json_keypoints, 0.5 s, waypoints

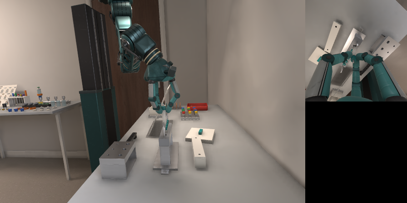R 349 -402 191, 0 0 -100, -100 -8 0, 9, tips 0 -20 152, 7 4 151, -8 5 152. Base. Camera 460 -938 317, -25 95 -18, 97 24 -7
{"arm": {"points": [349.1, -401.4, 310.8, 363.7, -400.6, 190.8, 334.6, -402.9, 190.8], "thumb": [0.0, -20.4, 151.7], "index": [7.4, 4.3, 151.5], "middle": [-8.4, 4.9, 151.9]}, "base": [0.0, 0.0, 0.000]}

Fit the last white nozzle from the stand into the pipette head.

{"arm": {"points": [348.2, -400.7, 297.6, 358.2, -400.3, 177.6, 338.2, -401.9, 177.6], "thumb": [1.0, -13.4, 148.7], "index": [-1.4, -3.6, 145.5], "middle": [-0.4, 0.9, 147.8]}, "base": [-0.1, 0.0, 0.000]}
